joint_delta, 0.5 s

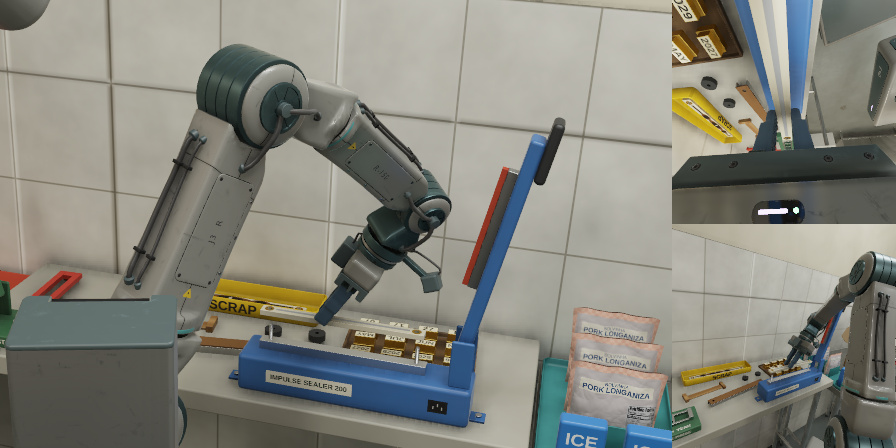R joints 63 19 9 109 25 73 45, 362 -264 972, 19 51 -84, -93 36 0, 17. Torso joints 450. Base. Camera -885 -93 1602, 92 -13 -36, -12 -99 5

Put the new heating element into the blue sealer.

R502509497505499488490483 B500500500
